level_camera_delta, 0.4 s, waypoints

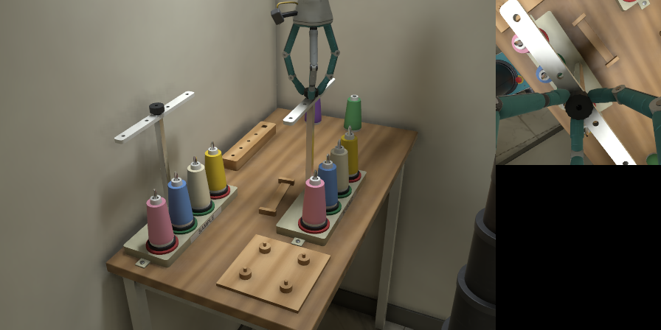R 116 436 1067, 0 100 0, 3 0 100, 23, tips 0 -17 199, 15 10 199, -18 8 200. Base. Camera 714, -2 50 87, 100 4 0

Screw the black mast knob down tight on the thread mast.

R501499501500542500508t500495500i504503500m496502500
